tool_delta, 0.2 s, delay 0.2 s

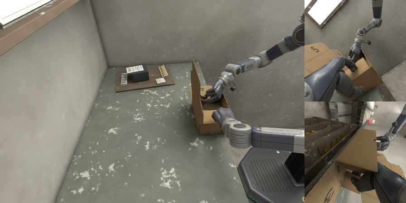R 227 680 806, -88 47 4, -5 -1 -100, 0, tips 16 44 122, 23 57 124, 6 54 124, -10 43 56, -22 42 51. L 265 643 588, -2 90 43, -5 42 -90, 54, tips 15 -12 125, 23 -81 126, 7 -81 125, -9 -40 66, -21 -39 59. Base. Camera 1575, -5 64 77, 100 9 0

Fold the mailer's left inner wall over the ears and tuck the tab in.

R502501501500499500500t501526486i498485494m498480486r500500500l501500500 L496502508473492502467t501483497i500508499m499509498r500500499l500500499 B500500500
